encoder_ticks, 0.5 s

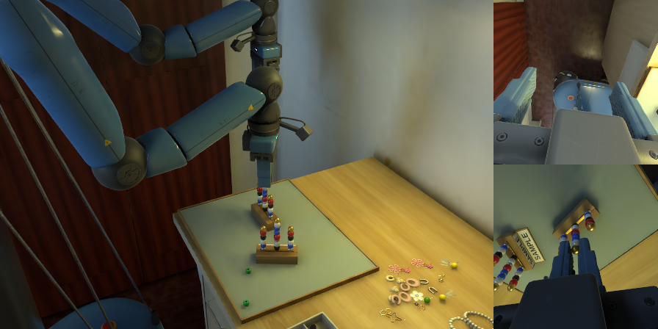R joints -11 12 98 0 -110 -137, 495 -137 121, 0 0 -100, 53 85 0, 11. L joints -1 38 70 0 -108 1, 645 204 197, 0 0 -100, 0 -100 0, 94. Torso joints 704. Base. Camera 141 -957 695, 30 80 -51, 93 -37 -3
1926,2183,3163,2049,798,484,11,2034,2480,2849,2048,815,2062,94,704,0,0,2048

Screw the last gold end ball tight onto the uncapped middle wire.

1927,2184,3162,2048,800,1199,9,2034,2480,2849,2048,815,2062,94,704,0,0,2048
